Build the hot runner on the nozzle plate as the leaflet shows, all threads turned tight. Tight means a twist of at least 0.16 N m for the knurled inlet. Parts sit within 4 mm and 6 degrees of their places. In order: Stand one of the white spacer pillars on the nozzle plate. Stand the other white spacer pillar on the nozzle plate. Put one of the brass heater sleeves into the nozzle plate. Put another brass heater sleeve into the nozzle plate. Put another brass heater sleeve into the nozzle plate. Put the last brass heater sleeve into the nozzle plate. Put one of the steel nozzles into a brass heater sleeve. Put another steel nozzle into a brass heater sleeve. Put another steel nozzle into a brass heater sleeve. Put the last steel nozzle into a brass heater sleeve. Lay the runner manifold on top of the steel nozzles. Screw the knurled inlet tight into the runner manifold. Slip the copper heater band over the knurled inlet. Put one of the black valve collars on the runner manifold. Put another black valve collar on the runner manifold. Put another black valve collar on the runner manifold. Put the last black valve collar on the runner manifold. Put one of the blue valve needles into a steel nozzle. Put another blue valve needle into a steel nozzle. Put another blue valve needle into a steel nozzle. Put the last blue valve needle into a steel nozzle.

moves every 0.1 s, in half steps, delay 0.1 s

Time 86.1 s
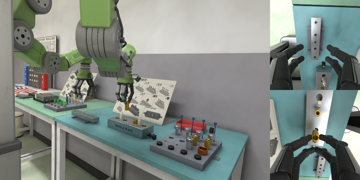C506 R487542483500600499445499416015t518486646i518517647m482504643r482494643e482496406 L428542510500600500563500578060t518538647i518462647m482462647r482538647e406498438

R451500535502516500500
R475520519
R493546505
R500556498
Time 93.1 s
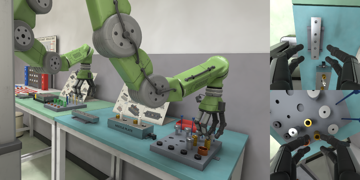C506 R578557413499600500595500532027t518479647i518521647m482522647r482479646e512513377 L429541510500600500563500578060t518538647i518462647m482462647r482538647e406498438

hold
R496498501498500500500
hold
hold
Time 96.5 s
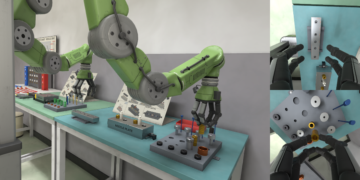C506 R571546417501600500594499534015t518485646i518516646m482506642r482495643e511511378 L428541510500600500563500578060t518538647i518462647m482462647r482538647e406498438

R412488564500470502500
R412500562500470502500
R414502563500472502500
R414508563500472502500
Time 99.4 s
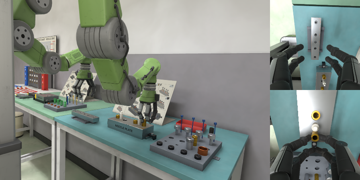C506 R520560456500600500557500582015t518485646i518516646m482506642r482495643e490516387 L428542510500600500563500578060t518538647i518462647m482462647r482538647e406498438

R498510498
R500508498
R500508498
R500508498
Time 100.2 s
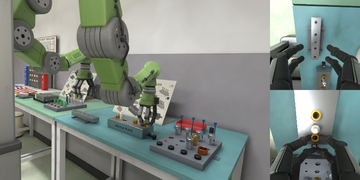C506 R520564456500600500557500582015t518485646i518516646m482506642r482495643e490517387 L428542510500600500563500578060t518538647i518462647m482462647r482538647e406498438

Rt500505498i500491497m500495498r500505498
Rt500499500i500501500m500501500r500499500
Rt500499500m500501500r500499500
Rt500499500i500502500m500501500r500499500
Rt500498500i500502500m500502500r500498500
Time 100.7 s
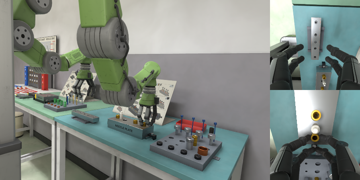C506 R520564456500600500557500582019t518483647i518518647m482508643r482493643e490517387 L428542510500600500563500578060t518538647i518462647m482462647r482538647e406498438

Rt500495500i500505500m500506501r500493501
R500488498i500504500m500509502r500489502
R500472498t500498500i500501500m500510503r500489503
R500464498r500492502
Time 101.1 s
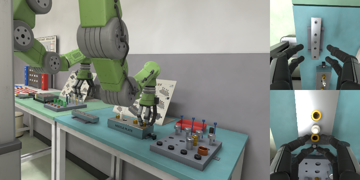C506 R520563456500600500557500582027t518479647i518522647m482513644r482487644e490516387 L428542510500600500563500578060t518538647i518462647m482462647r482538647e406498438

R500464498498500500500m500505501
R507474491498502500500
R523488481500504500500r500498500
R548496462500512500500
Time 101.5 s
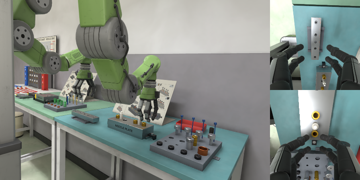C506 R520556456500600500558500582027t518478647i518521647m482520646r482480646e490515388 L428542510500600500563500578060t518538647i518462647m482462647r482538647e406498438

R575500442500518500500
R593500430500522500500
R601498426500524500500
R602498424500524500500
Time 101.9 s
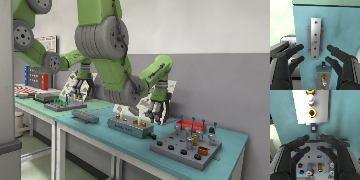C506 R535556445500600500567500574027t518478647i518521647m482521646r482478646e494516384 L428542510500600500563500578060t518538647i518462647m482462647r482538647e406498438

R602498424498524500500
R599500427498524498500
R595498431498524498500
R579502441500520498500
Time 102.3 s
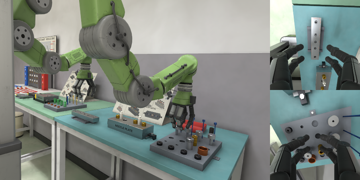C506 R557556430499600500579501561027t518478647i518521647m482521646r482478646e502515380 L428541510500600500563500578060t518538647i518462647m482462647r482538647e406498438

R555510457500514498500
R527510478
R509504491
hold
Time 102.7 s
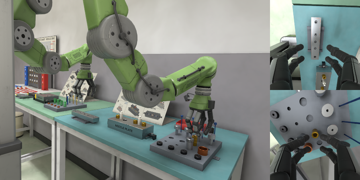C506 R569558421500600500585500552027t518478647i518521647m482521646r482478646e508514378 L429541510500600500563500578060t518538647i518462647m482462647r482538647e406498438

R498498500500502500500
hold
hold
R498502498
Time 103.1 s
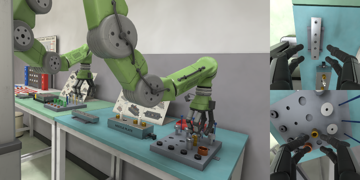C506 R570558420500600500586500552027t518478647i518521647m482521646r482478646e508514378 L428541510500600500563500578060t518538647i518462647m482462647r482538647e406498438

R498508498
R498516498
R498524500t500501500i500499500
R498524500t500505500i500495500m500495501r500505501
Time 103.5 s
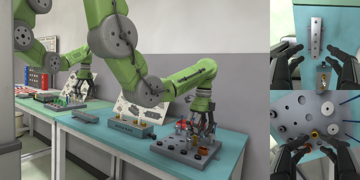C506 R570560420500600500586500552027t518478647i518521647m482521646r482478646e507514378 L428541510500600500563500578060t518538647i518462647m482462647r482538647e406498438

R498518500t500505500i500495500m500491501r500510501
R498510498t500505500i500495500m500495500r500505500
Rt500501500i500494500m500494500r500506500
Rt500506498i500492497m500493497r500507497
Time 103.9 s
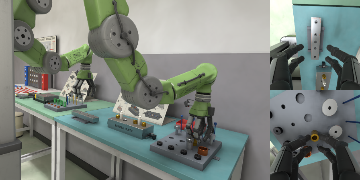C506 R570564421500600500586500552019t518482647i518518647m482515647r482485647e507515378 L428541510500600500563500578060t518538647i518462647m482462647r482538647e406498438

Rt500514494i500481492m500483492r500518492
Rt500521490i500472485m500475486r500525486
Rt500521490i500472485
Rt500521490i500471485m500480489r500520489
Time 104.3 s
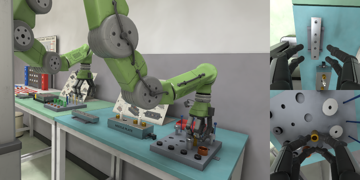C506 R570564420500600500586500552015t518484646i518515646m482505643r482495643e507515378 L428541510500600500563500578060t518538647i518462647m482462647r482538647e406498438

hold
hold
R498480498
R496460501
R486432510500496500500
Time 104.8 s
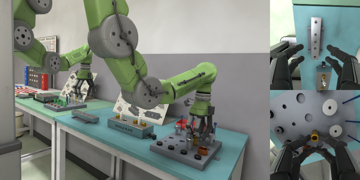C506 R569562420500600500586500552015t518484646i518515646m482505643r482495643e507515378 L428541510500600500563500578060t518538647i518462647m482462647r482538647e406498438

R471412522500492500500
R444410540500484500500
R423422558500480500500
R410450568500476500500
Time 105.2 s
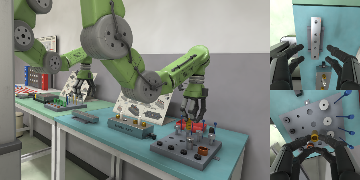C506 R561545427500600500581499558015t518484646i518515646m482505643r482495643e506511380 L429541510500600500563500578060t518538647i518462647m482462647r482538647e406498438

R405474569500474502500
R408492568500476502500
R410498568500476502500
R410500568500474502500
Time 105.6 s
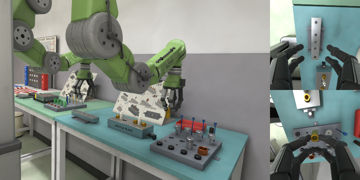C506 R542540442501600500569500572015t518484646i518515646m482505643r482495643e499505384 L428541510500600500563500578060t518538647i518462647m482462647r482538647e406498438

R410498568502474500500
R408498568502476500500
R408498568502476502500
R408504568500476502500
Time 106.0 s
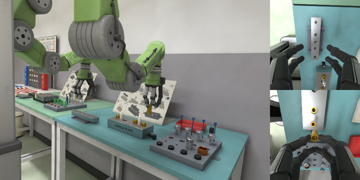C506 R522540457501600499555500584015t518484646i518515646m482505643r482495643e493505390 L428542510500600500563500578060t518538647i518462647m482462647r482538647e406498438

R410514568500476502500
R414540567502476500500
R419562561502476500500
R437560544502482502500
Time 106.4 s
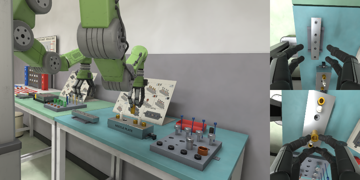C506 R503547472501600499539501592015t518484646i518515646m482505643r482495643e487507400 L428542510500600500563500578060t518538647i518462647m482462647r482538647e406498438

R460544529504490503500
R482524512504496501500
hold
hold
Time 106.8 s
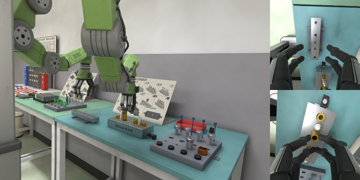C506 R495555478501600499532501595015t518484646i518515646m482505643r482495643e484509403 L428542510500600500563500578060t518538647i518462647m482462647r482538647e406498438

hold
hold
R500498498
hold
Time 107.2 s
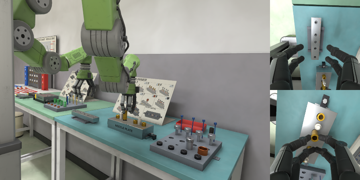C506 R496555477500600500532500595015t518484646i518515646m482505643r482495643e484509403 L428542510500600500563500578060t518538647i518462647m482462647r482538647e406498438

R503498496
hold
hold
hold
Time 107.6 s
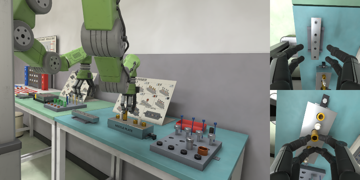C506 R496555477500600500532500595015t518484646i518515646m482505643r482495643e484509403 L428542510500600500563500578060t518538647i518462647m482462647r482538647e406498438

R500500498
R500504498
R501506496
R501508496
R499510496502500502500
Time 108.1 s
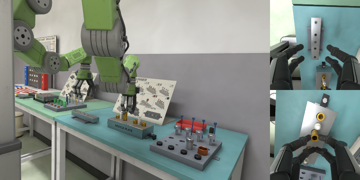C506 R496556477500600500532500595015t518484646i518515646m482505643r482495643e484509403 L428542510500600500563500578060t518538647i518462647m482462647r482538647e406498438

R498508498
R501508496
R500508498
R500510498
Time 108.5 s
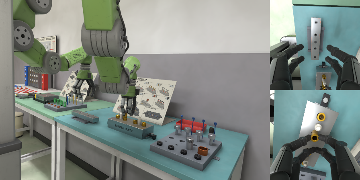C506 R496558477499600500532500595015t518484646i518515646m482505643r482495643e484510402 L428542510500600500563500578060t518538647i518462647m482462647r482538647e406498438

R500508498
R501508496
R501508496
R501510496500500500500
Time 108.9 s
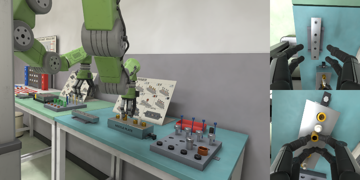C506 R496560477500600500532500595015t518484646i518515646m482505643r482495643e484510402 L428542510500600500563500578060t518538647i518462647m482462647r482538647e406498438

R501510496
R500508498
R500508498
R501506496
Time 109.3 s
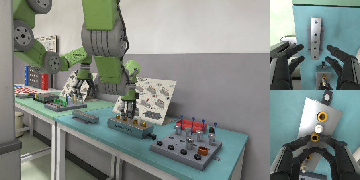C506 R496563477500600500532500595015t518484646i518515646m482505643r482495643e484511402 L428542510500600500563500578060t518538647i518462647m482462647r482538647e406498438

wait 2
Rt500511496i500485494m500490495r500510495
R500498498t500499500i500499500m500499500r500501500
Ri500501500m500501500r500499500
Rt500499500i500501500m500501500r500499500
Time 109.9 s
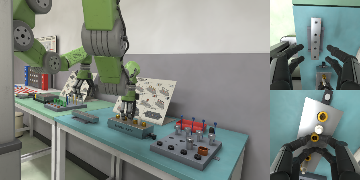C506 R496563477499600500532500595018t518483646i518516647m482506644r482494644e484511401 L428542510500600500563500578060t518538647i518462647m482462647r482538647e406498438

Rt500499500i500502500m500502500r500498500
Rt500498500i500502500m500502500r500498500
Rt500495500i500504500m500509501r500491501
R501488496t500496500i500503500m500511502r500489502
R501472496t500499500m500510502r500490502
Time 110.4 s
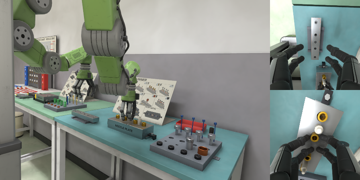C506 R496563477499600500532500595026t518478647i518520647m482512644r482487644e484511401 L428542510500600500563500578060t518538647i518462647m482462647r482538647e406498438

R500450498m500506502
R500428498i500501500m500504501r500496501
R509432493500502500500t500496500i500505500m500507501r500493501
R525456483498506500500
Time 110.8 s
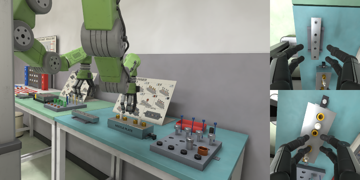C506 R496552477500600501532499595028t518478647i518522647m482521646r482479646e484509403 L428542510500600500563500578060t518538647i518462647m482462647r482538647e406498438

R549482467498514500500
R578494450500522500500
R598498437500528500500
R604500434498530500500
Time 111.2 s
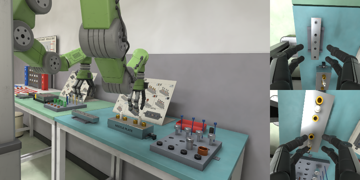C506 R509548470500600500544500590036t518474647i518526647m482526647r482474647e488509400 L428542510500600500563500578060t518538647i518462647m482462647r482538647e406498438

R604500434498530500500
R606498434500530500500
R604498434500530498500
R604498434498530498500
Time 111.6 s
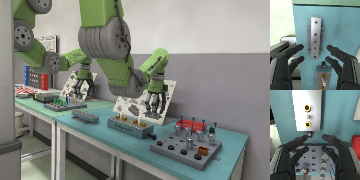C506 R532548456499600501563500578036t518474647i518526647m482526647r482474647e495510392 L428542510500600500563500578060t518538647i518462647m482462647r482538647e406498438

R604500434498530500500
R606500434498530500500
R606498434498530498500
R604498434500530498500
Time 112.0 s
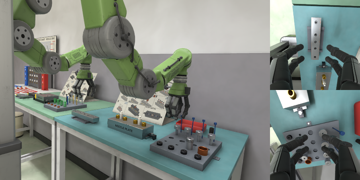C506 R554548442499600500578501562036t518474647i518526647m482526647r482474647e504510388 L428542510500600500563500578060t518538647i518462647m482462647r482538647e406498438

R604498434500530498500
R604498434500532498500
R596504439498528498500
R580516449498524498500
